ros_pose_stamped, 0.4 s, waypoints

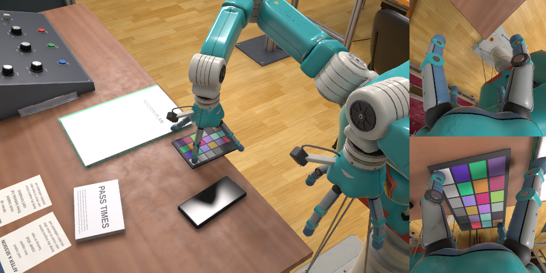R 360 -418 15, 0 0 -100, -83 -56 0, 126, tips 0 -73 123, 94 0 110, 0 72 123, -94 0 110. L 354 -13 184, 0 0 -100, 0 -100 0, 126, tips 0 73 123, 73 0 123, 0 -73 123, -73 0 123. Camera 751 189 703, -39 -62 -68, -85 53 1
right_pose: {position: {x: 0.3597, y: -0.4181, z: 0.0147}, orientation: {x: -0.885, y: 0.466, z: -0.001, w: 0.000}}
right_gripper: {position: 0.1261}
right_thumb: {thumb_x: 0.0000, thumb_y: -0.0729, thumb_z: 0.1229}
right_index: {index_x: 0.0943, index_y: 0.0000, index_z: 0.1103}
right_middle: {middle_x: 0.0000, middle_y: 0.0720, middle_z: 0.1233}
right_ring: {ring_x: -0.0943, ring_y: 0.0000, ring_z: 0.1103}
left_pose: {position: {x: 0.3543, y: -0.0129, z: 0.1843}, orientation: {x: 1.000, y: 0.000, z: -0.001, w: 0.000}}
left_gripper: {position: 0.1261}
left_thumb: {thumb_x: 0.0000, thumb_y: 0.0727, thumb_z: 0.1231}
left_index: {index_x: 0.0728, index_y: 0.0000, index_z: 0.1231}
left_middle: {middle_x: 0.0000, middle_y: -0.0728, middle_z: 0.1231}
left_ring: {ring_x: -0.0728, ring_y: 0.0000, ring_z: 0.1231}

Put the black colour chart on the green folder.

right_pose: {position: {x: 0.3592, y: -0.4186, z: 0.0202}, orientation: {x: -0.886, y: 0.463, z: 0.002, w: 0.003}}
right_thumb: {thumb_x: 0.0000, thumb_y: -0.0703, thumb_z: 0.1240}
right_index: {index_x: 0.0970, index_y: 0.0000, index_z: 0.1077}
right_middle: {middle_x: 0.0000, middle_y: 0.0710, middle_z: 0.1243}
right_ring: {ring_x: -0.0970, ring_y: 0.0000, ring_z: 0.1077}
left_pose: {position: {x: 0.3545, y: -0.0134, z: 0.1844}, orientation: {x: 1.000, y: 0.001, z: -0.001, w: 0.000}}
